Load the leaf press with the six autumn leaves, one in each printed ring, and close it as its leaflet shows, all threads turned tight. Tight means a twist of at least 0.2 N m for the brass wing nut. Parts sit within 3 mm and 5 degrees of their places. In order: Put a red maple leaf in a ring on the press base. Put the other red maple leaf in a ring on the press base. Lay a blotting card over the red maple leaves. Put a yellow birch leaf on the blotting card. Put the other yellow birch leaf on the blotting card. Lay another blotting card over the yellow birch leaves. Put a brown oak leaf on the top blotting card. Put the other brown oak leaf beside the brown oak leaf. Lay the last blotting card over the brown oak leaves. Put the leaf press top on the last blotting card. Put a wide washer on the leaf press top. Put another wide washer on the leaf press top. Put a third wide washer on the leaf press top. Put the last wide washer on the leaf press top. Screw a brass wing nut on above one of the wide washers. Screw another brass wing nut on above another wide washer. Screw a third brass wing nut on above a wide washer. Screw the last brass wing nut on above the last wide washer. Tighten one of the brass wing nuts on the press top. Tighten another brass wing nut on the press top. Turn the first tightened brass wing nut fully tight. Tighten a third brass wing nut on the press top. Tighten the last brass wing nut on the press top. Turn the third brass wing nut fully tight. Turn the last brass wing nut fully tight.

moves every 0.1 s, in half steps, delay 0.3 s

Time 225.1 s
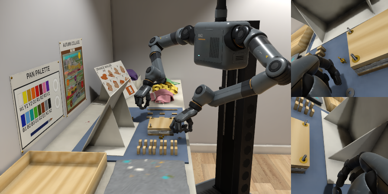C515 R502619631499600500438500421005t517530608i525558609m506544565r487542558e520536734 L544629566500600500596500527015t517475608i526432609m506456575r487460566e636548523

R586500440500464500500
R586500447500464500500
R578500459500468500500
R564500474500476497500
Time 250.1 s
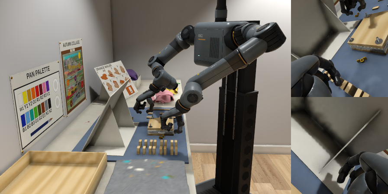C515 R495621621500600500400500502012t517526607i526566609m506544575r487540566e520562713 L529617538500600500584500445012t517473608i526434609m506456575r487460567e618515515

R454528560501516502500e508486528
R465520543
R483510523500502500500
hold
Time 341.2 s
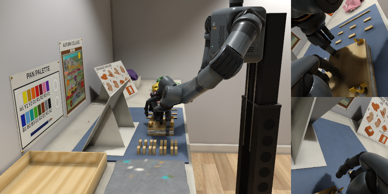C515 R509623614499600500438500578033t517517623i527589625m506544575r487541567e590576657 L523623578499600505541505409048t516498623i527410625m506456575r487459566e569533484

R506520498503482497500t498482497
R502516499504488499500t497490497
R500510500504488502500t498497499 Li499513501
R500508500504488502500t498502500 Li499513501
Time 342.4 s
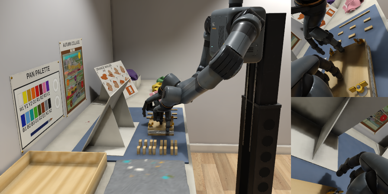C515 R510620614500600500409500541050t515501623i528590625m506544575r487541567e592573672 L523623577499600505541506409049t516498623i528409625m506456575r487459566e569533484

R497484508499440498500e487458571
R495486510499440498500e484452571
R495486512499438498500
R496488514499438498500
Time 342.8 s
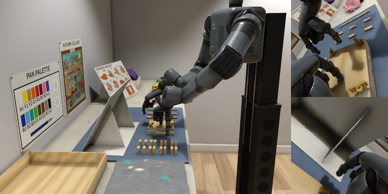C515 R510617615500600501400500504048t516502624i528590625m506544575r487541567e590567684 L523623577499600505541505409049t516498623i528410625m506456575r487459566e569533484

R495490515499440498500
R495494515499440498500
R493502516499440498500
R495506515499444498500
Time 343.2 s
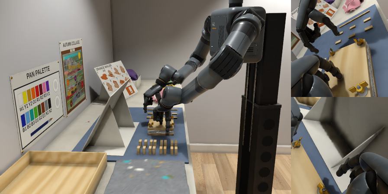C515 R510613619500600500411500454049t516502624i528590625m506544575r487541567e584552702 L523623578499600505541505409049t516498623i528410625m506456575r487459566e569533484

R495508512499456498500
R495508507502468499500
R495506504500482500500
R496502501499494498500
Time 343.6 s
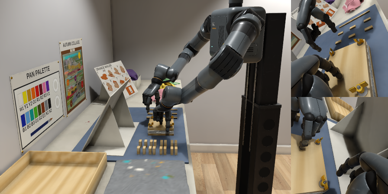C515 R510614622500600500436500423049t516502624i528590625m506544575r487541567e575539709 L523623578499600505541506409048t516498623i528410625m506456575r487459566e569533484

R497502500
hold
R497504500
R497516503 Li499512500
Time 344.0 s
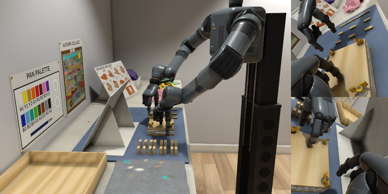C515 R509615622500600500442500418049t516502624i528590625m506544575r487541567e573536710 L523623578499600505541506409049t516498623i528410625m506456575r487459566e569533484

R498528507
R500530506
R498526504
R501516510
R504506517
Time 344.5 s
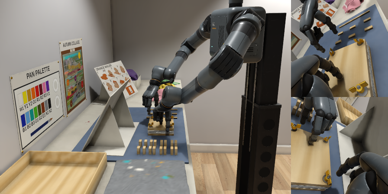C515 R509617623500600500442500418049t516502624i528590625m506544575r487541567e573537709 L523623578499600505541506409049t516498623i528410625m506456575r487459566e569533484

R511500519
R517500514
R521502503
R523502493 Li499512501
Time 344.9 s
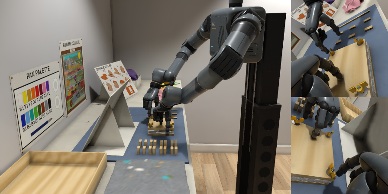C515 R511621626500600500442500418049t516502624i528590625m506544575r487541567e575536711 L523623578499600505541505409049t516498623i528410625m506456575r487459566e569533484

R519502492i499494500
Ri499493500
Ri499491501
Ri499490501 Li499510501
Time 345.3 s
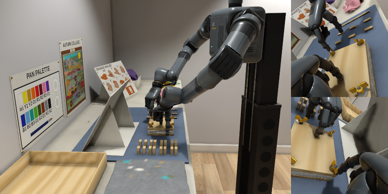C515 R513620628499600501441500419052t516502624i528596624m506544575r487541567e578536711 L523623578499600506541506409048t516498623i527411625m506456575r487459566e569533484

R512500492i499490501
R506492495i499489501 Li499510501
R502480496i499488501
R508464488i499488501
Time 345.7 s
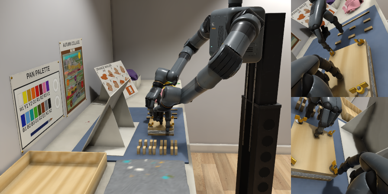C515 R513620628499600501440500420051t516502623i528595624m506544575r487541567e578537711 L523623578499600506540506409048t516498623i527411625m506456575r487459566e569533484

R522462479e497480508 L501524486
R537478458i500503500 L500504487i499511500
R548500446i501507500 L498480488
R545516448 L488456489
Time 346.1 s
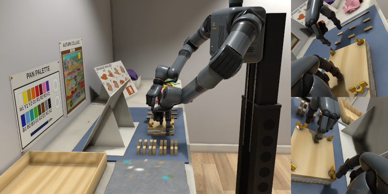C515 R516614625500600500442500419045t516502623i527583625m506544575r487541567e578533713 L523623577499600505541505409049t516498623i528409625m506456575r487459566e569533484

R534520463 L475442495i500496500
R520514483 L448454492i501491500e460444505
L424472488i501491499e449450520
L424492488e456462522
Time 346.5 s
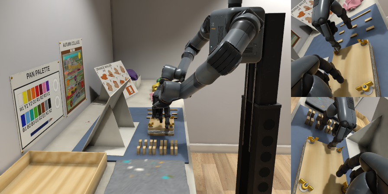C515 R525616615500600500442500418048t516502623i527590625m506544575r487541567e581541710 L520615575500600501542501409044t516498623i527419625m506456575r487459566e566527482

L445506491500498500500i500498500e467478520
L472506495i500499500e483492511
R502498499 L493502498e495500504
Le500500500
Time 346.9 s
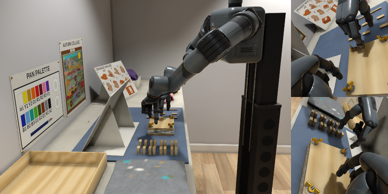C515 R526617615500600500442500418048t516502623i527590625m506544575r487541567e582542709 L507612573500600500542500409048t516498623i527410625m506456575r487459566e559519485

hold
hold
hold
hold
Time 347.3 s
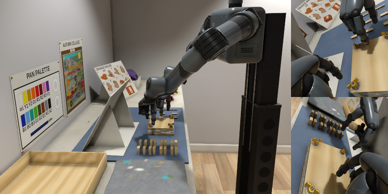C515 R526616615500600500442500418048t516502623i527590625m506544575r487541567e582542709 L505612572500600500542500409049t516498623i528410625m506456575r487459566e556518487

R503500500
hold
L500500500
hold
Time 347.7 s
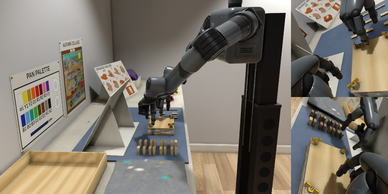C515 R526616615500600500442500418048t516502623i527590625m506544575r487541567e582542709 L505613572500600500542500409049t516498623i528410625m506456575r487459566e556518487

hold
R504518502 L510512502500502500500
R507534502 L518524506
R506538500 L514530504
R503532500 L507526502
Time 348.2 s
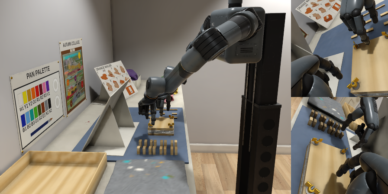C515 R526617615500600500442500418049t516502623i527590625m506544575r487541567e582542709 L505613572500600500542500409049t516498623i528410625m506456575r487459566e557519487

R500528500 L513516502
R501532504i500502499 L523506502
R502532506 L525502495
R502530506507502496500i500504500 L520502486
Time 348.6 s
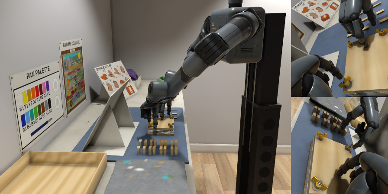C515 R527623615500600499442499418048t516502623i527589625m506544575r487541567e583545708 L508618573500600500542500409049t516498623i528410625m506456575r487459566e558522488

Ri500504501 L513504478
L507504471
Ri500505501 L498504470i499504501
Ri500506500 L485502470i499505501
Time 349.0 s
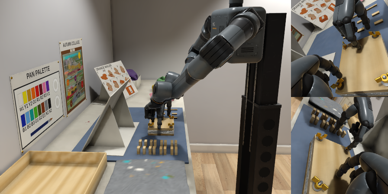C515 R527623614498600496442495418048t516502623i527588624m506544575r487541567e585546708 L513618572500600500542500409050t516498623i528407624m506456575r487459566e562524484

L473502478
Ri501506500 L467502486i499505500
Ri501507500 L466500497i500502500
L465500506
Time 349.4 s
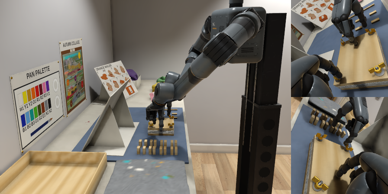C515 R527623615498600496442495418048t516502623i527588625m506544575r487541567e585546708 L513618567500600500541500409049t516498623i528409625m506456575r487459566e562521483

Ri501508500 L472502516i500499500
L480502525i500496500
Ri501509500 L492502528i500495500
L502502527i501493500
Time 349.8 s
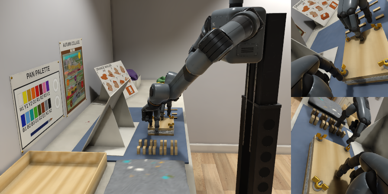C515 R527623615498600496442495418048t516502623i527588625m506544575r487541567e585546708 L508618567500600500541500409046t516498623i527415625m506456575r487459566e558519486

R501530504i501510499 L514502525i501492499
L520502520i501491499
Ri501511498 L528504511i501491499
L532504504i501492499
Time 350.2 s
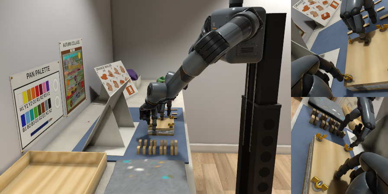C515 R527623615498600495442495418048t516502623i527588626m506544575r487541567e585545708 L507618571500600500542500409046t516498623i527414626m506456575r487459566e558522488

Ri501512499 L525504486
L517504477i500502500
L502504469i499504501
L493504467i499506501
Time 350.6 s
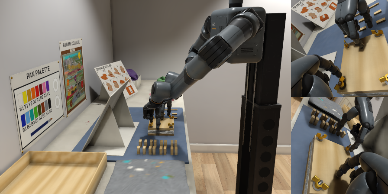C515 R527623615498600495442495418049t516502623i528590625m506544575r487541567e585546708 L512618573500600500542500409052t516498623i528403624m506456575r487459566e561525485

R497528500 L482504473i499504501
R498528501 L476504481i500503500
Ri501507499 L471502488
Ri500506499 L467500499i500501500
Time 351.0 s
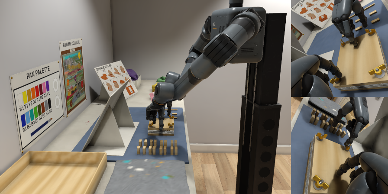C515 R527623615498600495442495418050t516502623i528592625m506544575r487541567e585546708 L514619568500600500542500409050t516498623i528407625m506456575r487459566e563522483

Ri500504499 L470502508
R500526503i500502500 L476502518
Ri500501500 L481504521
Ri500499500 L491504526
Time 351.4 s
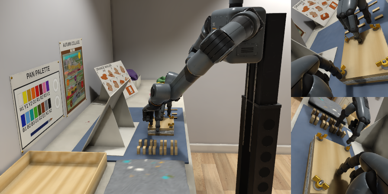C515 R527623615498600495442495418051t516502623i528595625m506544575r487541567e585546708 L509619566500600500542500409049t516498623i528409625m506456575r487459566e560519484

Ri500497500 L502504527i500494499
Ri499496501 L512502526i501493499
Ri499495501 L521502519i501492499
Ri499495502 L529502512i501492499
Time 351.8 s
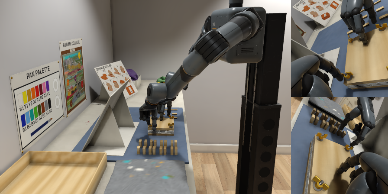C515 R527624614498600496442495418052t516502623i528596624m506544575r487541567e585546708 L506619570500600500542500409046t516498623i527415625m506456575r487459566e557522488

Ri499494501 L533504501i501494500
Ri499493502 L526504488
Ri499492501 L517504477i500501501
Ri499491501 L507504471i499505501
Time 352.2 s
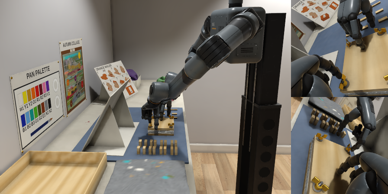C515 R526624614498600495443495418051t516502623i528595624m506544575r487541567e585546708 L511619573500600500542500409051t516498623i528405624m506456575r487459566e560525486

Ri499490501 L495504470i499507501
Ri499489501 L485504473i499509501
Ri499488501 L476502478i499509501
Ri499488502 L470502486i499509501
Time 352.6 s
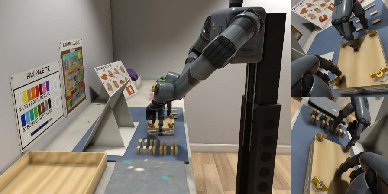C515 R526624614498600495442495418051t516502623i528595624m506544575r487541567e585546708 L514619569500600501542501409052t516498623i528402624m506456575r487459566e563523483

Ri499487502 L466500497i499507501
Ri499487501 L468502509
Ri499487501 L473500521i500501500
Ri499486501 L482502526i500497499
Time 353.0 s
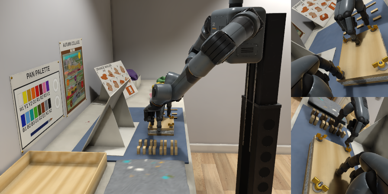C515 R526623614497600495442495419050t516502623i528594625m506544575r487541567e585546707 L510619566500600500541500409047t516498623i527412625m506456575r487459566e560520484

L493502529i500495499
L505502527i501492499
Ri499486500 L516502525i501491500
L524502522i501490500
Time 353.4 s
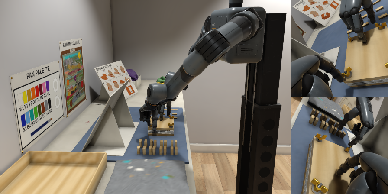C515 R526623613498600495442495418050t516502623i528592625m506544575r487541567e585546707 L506619569500600500542500409045t516498623i527417625m506456575r487459566e557521487

L530500514i501490499
L534502505i501491499
Ri499487501 L530502492
L521502482
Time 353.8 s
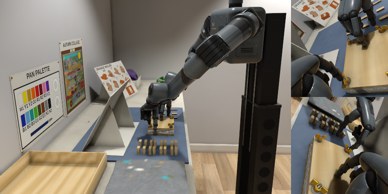C515 R526623613498600495442495418049t516502623i528591625m506544575r487541567e585546707 L508619572499600500543500409048t516498623i527411625m506456575r487459566e560525487

Ri498485501 L508504472i500504501
Ri498484501 L497504471i499506501
Ri498483501 L485504473i499508501
L476504478i499510501
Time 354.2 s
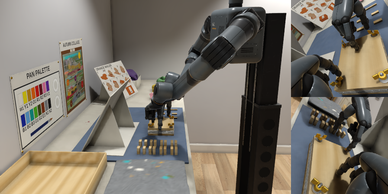C515 R526623614498600495442495419050t516502623i528593625m506544575r487541567e585546707 L514619571500600501542501409053t516498623i528401624m506456575r487459566e563524484

L470504486i499510501
Ri498482500 L466502497i499508501
L469500510e474490519
Ri498482500 L474500522
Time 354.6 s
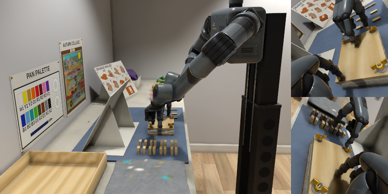C515 R526623614497600495442495419050t516502623i528593625m506544575r487541567e585546707 L512619566500600501541501409049t516498623i528408624m506456575r487459566e561520484

L484500527i500497500
L495500531i500494500
L508502530i501493500
L518502527i501491500
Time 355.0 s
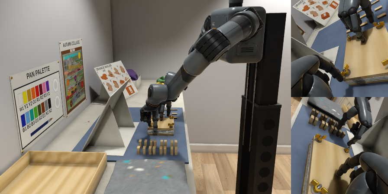C515 R526623613497600495442495419049t516502623i528591625m506544575r487541567e585546707 L506619568500600500541500409045t516498623i527417625m506456575r487459566e557519487

L524502519i501492499
L530502511i501491499
L534502503i501493499
L529502491
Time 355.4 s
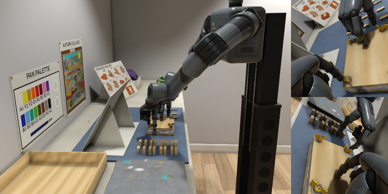C515 R526623613498600495442495418049t516502623i528590625m506544575r487541567e585546707 L507619572500600500542500409047t516498623i527414626m506456575r487459566e558523488

L517502480i500502500
L506502474i499504501
L495502475i499506501
Ri498482500 L486502478i499508501
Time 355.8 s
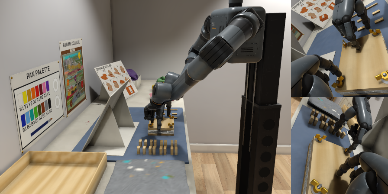C515 R526623613498600495442495419049t516502623i528591625m506544575r487541567e585546707 L513619572500600500542501409052t516498623i528403624m506456575r487459566e562524485

L487502485i499509501
Li499510501
Li499508501
hold
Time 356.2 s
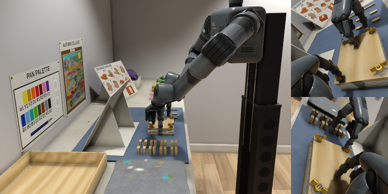C515 R526623613498600495442495419049t516502623i528591625m506544575r487541567e585546707 L513619567500600501541501409051t516498623i528404624m506456575r487459566e562521484

L496498501
Ri498482500 L500484503i500497500
L498468504i500496500
L488464513
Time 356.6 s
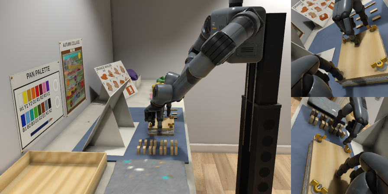C515 R526623613497600495442495419049t516502623i528591625m506544575r487541567e585546707 L512619566500600500541500409046t516498623i527414625m506456575r487459566e562521484

L473472523
L467490529
Ri498481500 L470506526
L482508516
